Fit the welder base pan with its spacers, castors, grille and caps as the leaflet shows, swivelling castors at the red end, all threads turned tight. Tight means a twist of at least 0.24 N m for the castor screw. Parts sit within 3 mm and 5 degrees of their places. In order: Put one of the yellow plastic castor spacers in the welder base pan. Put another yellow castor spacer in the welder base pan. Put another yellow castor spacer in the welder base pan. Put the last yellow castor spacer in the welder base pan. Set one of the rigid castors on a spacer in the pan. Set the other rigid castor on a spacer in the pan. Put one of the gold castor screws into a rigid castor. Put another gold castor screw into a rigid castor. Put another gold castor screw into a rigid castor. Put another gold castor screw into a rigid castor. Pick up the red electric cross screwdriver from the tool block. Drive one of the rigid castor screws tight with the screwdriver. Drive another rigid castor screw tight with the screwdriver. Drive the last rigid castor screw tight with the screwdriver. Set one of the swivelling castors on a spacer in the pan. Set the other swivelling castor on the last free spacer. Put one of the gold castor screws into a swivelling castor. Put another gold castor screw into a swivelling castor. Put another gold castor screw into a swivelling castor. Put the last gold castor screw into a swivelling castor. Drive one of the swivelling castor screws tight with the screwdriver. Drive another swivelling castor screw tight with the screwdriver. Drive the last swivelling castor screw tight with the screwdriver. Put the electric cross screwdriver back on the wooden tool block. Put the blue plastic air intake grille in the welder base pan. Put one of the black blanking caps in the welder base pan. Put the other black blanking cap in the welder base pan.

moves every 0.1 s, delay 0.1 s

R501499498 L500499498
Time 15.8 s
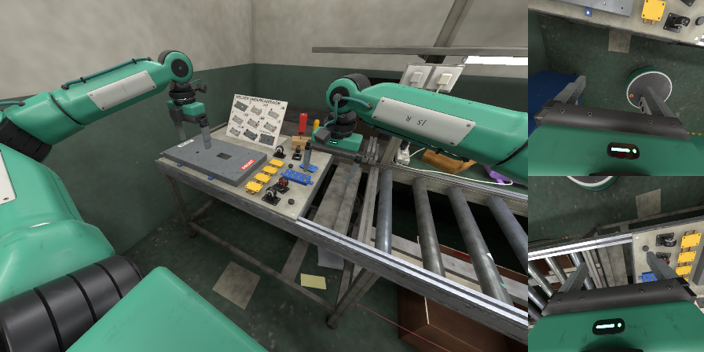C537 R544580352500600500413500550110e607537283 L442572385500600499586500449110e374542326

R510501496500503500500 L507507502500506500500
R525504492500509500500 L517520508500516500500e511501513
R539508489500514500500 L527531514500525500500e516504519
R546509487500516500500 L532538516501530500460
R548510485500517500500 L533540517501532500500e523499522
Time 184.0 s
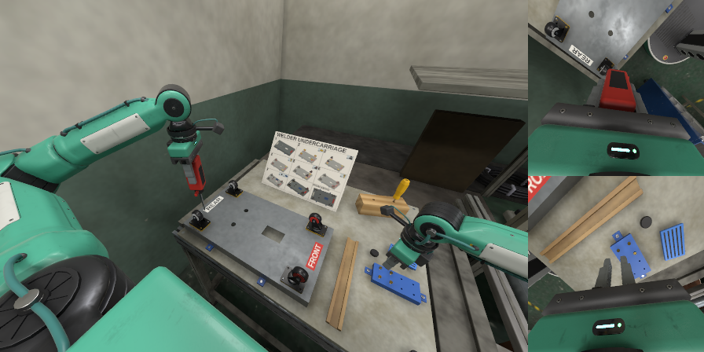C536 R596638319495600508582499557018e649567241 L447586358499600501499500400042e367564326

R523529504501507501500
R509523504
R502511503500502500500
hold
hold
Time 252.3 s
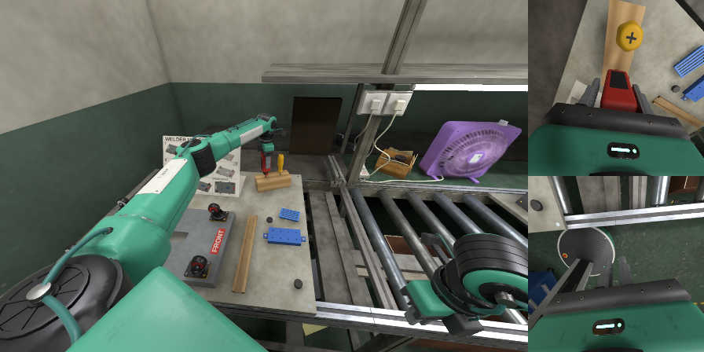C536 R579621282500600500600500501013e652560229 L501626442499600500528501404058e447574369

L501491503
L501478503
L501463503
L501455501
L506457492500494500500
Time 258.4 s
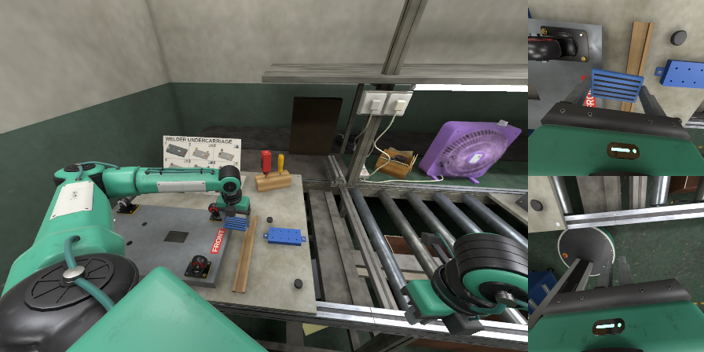C536 R580621282500600500600500501013e653560230 L469644363500600500598500481089e380578341

L442495499500498500500
L442496502499498500500
L442496505499497501500
L442496506500497501500
L442495505500497500500e478477453
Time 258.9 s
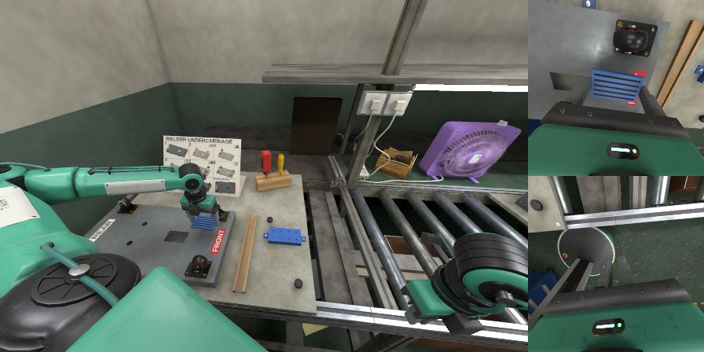C536 R580621282500600500600500501013e653560230 L439641361500600500599500486089e361564319

L445498505e482481456
L457509504500498500500
L471520504500498501500
L486517503
hold
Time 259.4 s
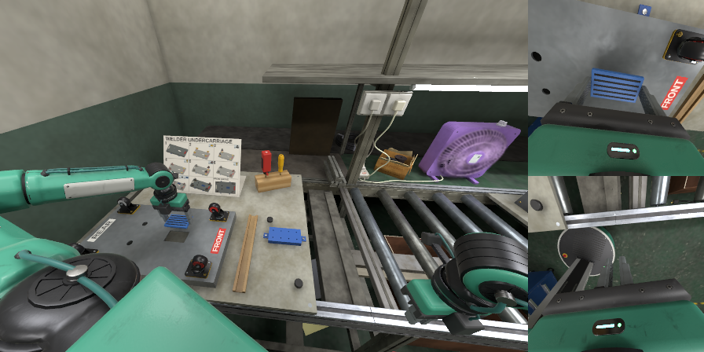C536 R580620282500600500600500501013e653560230 L415642363500600500599500490089e355556304

L500502501
hold
L499503500
L498508491
L497514483
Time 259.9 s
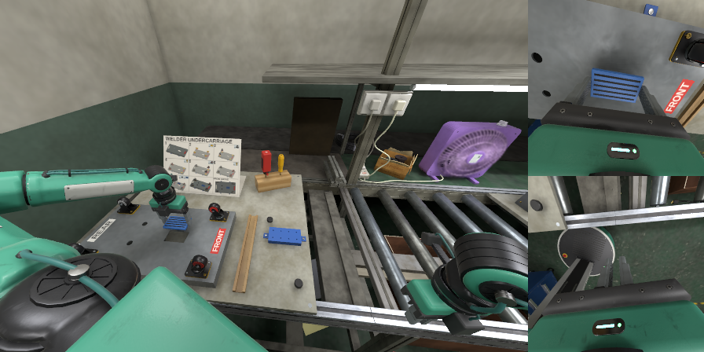C536 R580620282500600500600500501013e653560230 L414644363500600500600500490089e354556304

L497518482500499500500
L497519486
L499513494
L500506499
L500502501
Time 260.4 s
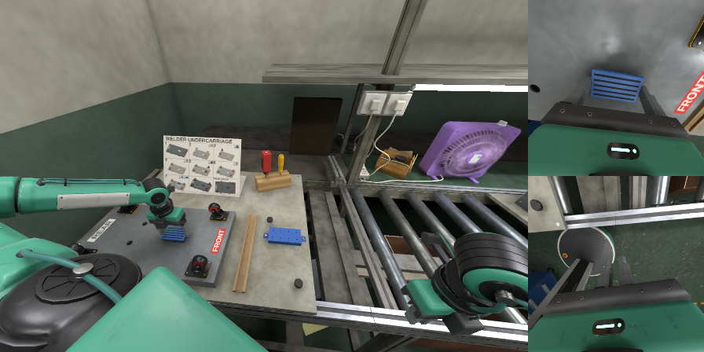C536 R580620282500600500600500501013e653560230 L413651355500600500600500491089e354554301

hold
L499502501
L499504501
L499507502
L500508502
L500508502
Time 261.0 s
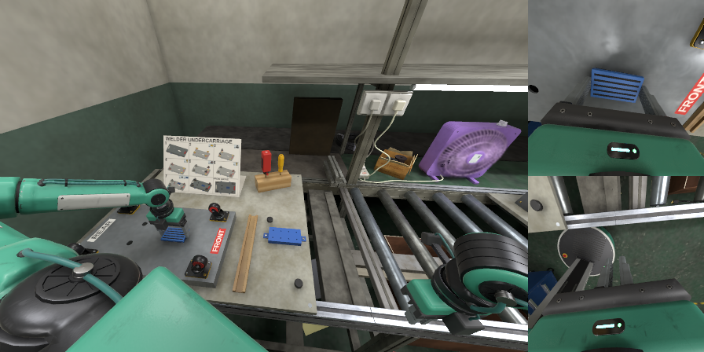C536 R580620282500600500600500501013e653560230 L413652355500600500600500491089e354554302

L499507501
L499508501
L499502502
hold
hold
